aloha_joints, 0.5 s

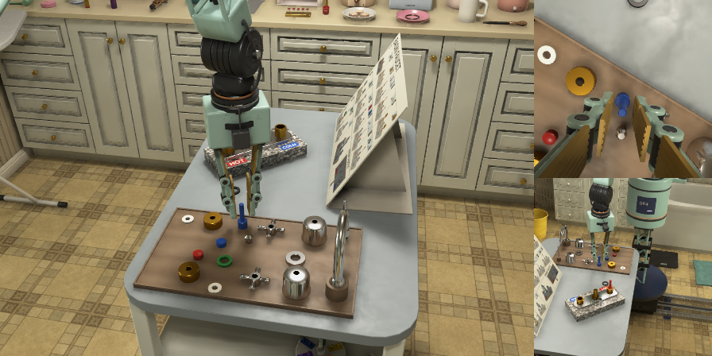R joints 14 51 109 0 21 -39, 745 -180 68, -1 0 -100, 42 -91 0, 26. Torso joints 290. Base. Camera -140 -466 765, 80 21 -56, 23 -97 -3
[0.247, 0.890, 1.895, 0.000, 0.364, -0.674, 0.15, 0.290, 0.000, 0.000, 0.000]

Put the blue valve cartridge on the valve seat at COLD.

[0.247, 0.893, 1.899, 0.000, 0.354, -0.675, 0.00, 0.290, 0.000, 0.000, 0.000]
